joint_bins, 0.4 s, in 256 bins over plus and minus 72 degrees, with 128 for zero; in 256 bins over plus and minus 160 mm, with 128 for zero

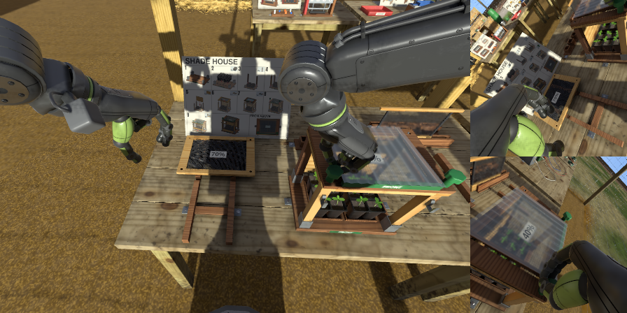R joints 129 24 -123 112 111 -102 166, 394 -187 273, -1 -1 -100, -6 -100 1, 1, tips 21 45 120, 23 57 123, 7 64 125, -10 43 57, -22 41 52. L joints 148 61 -130 132 97 -52 32, 384 176 318, 2 3 -100, -81 58 1, 44, tips 16 -17 124, 24 -76 125, 6 -76 125, -10 -40 66, -21 -39 60. Torso joints 461. Base. Head 2 48. Camera 106 3 609, 67 3 -74, 4 -100 0

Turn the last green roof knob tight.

127 128 128 127 127 128 127 136 125 105 130 129 140 129 128 141 130 128 127 131 128 126 131 127 127 128 127 128 129 128 117 128 128 128 128 128 128 128 128 128 128 128 128 128 128 128 128 128 128 128 128 128
